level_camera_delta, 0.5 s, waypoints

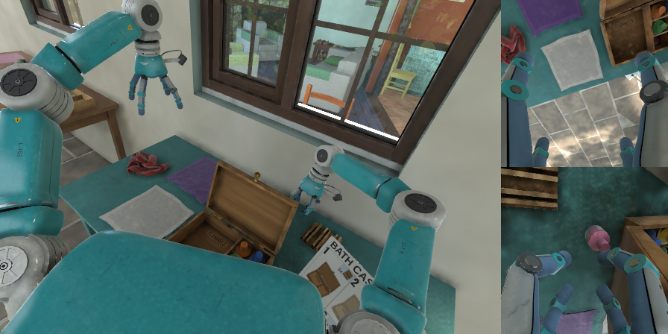R 239 623 599, -23 97 -11, -96 -24 -15, 43, tips 0 -28 124, 28 0 124, 0 28 123, -28 0 123. L -242 305 666, 0 100 0, 98 0 -20, 126, tips 0 73 123, 73 0 123, 0 -73 123, -73 0 123. Base. Camera 811, 6 61 79, 100 -10 0

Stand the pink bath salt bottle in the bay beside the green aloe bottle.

R442591478471497514501t500499500i501500500m500501500r499500500 L500500500 B500500500
